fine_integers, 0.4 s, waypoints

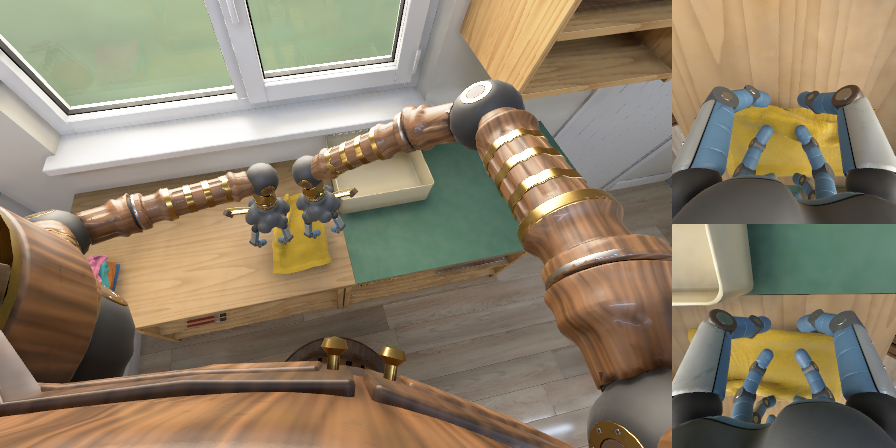R 566 125 889, 4 -11 -99, -90 42 -8, 58, tips 0 -39 179, 39 0 179, 0 38 179, -39 0 179. L 505 291 887, -4 10 -99, 42 90 7, 60, tips 0 40 179, 39 0 179, 0 -39 179, -39 0 179. Base. Camera 102 14 1777, 46 7 -88, 15 -99 0
56636,12515,88913,16705,-26235,1693,5758,0,-3873,17858,3886,7,17851,-20,3845,17873,-3866,32,17880,50529,29141,88724,-6654,-30041,-1324,5966,0,3978,17890,3945,4,17889,-11,-3948,17868,-3907,-31,17899,0,0,0

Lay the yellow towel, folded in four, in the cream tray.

56666,12427,86382,16701,-26261,1782,5989,0,-3953,17882,3999,7,17888,-20,3990,17922,-4009,31,17925,50386,29405,86272,-6670,-30069,-1334,5991,0,4006,17899,3986,4,17903,-10,-3988,17881,-3945,-30,17912,-5,-8,-7
